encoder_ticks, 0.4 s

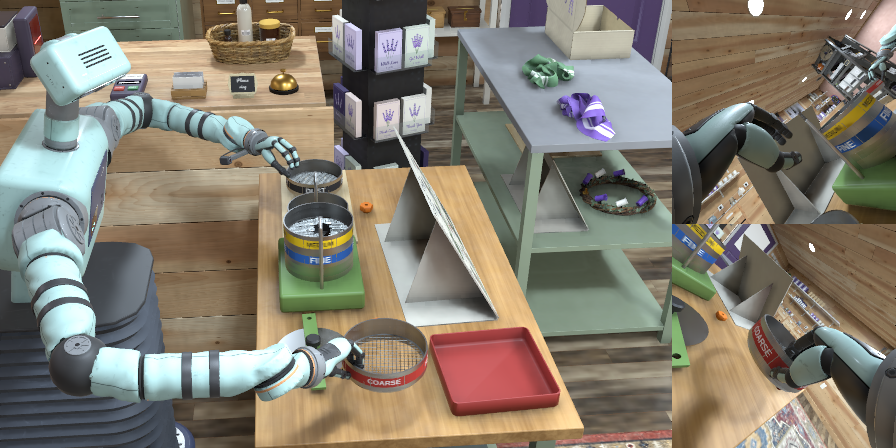R joints 34 79 -23 79 149 -46 -52, 583 -419 899, 38 30 -87, 69 54 49, 0, tips 14 34 104, 18 46 105, 4 45 105. L joints 17 76 -14 118 -6 15 72, 501 229 964, 55 -61 -58, -39 42 -82, 22, tips 13 -22 104, 18 -57 105, 3 -56 105. Torso joints 169. Base. Camera 487 -1530 1847, 6 86 -51, 100 -7 -1
2434,2948,1791,2948,3739,1528,1452,0,14,34,104,18,46,105,4,45,105,2244,2918,1893,3385,1980,2223,2870,22,13,-22,104,18,-57,105,3,-56,105,169,0,0,2048

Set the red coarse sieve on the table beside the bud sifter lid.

2379,2807,1872,2882,3644,1494,1403,0,16,49,98,17,39,102,4,40,103,2243,2920,1896,3388,1981,2222,2871,22,13,-22,104,18,-56,105,3,-57,105,168,0,0,2048
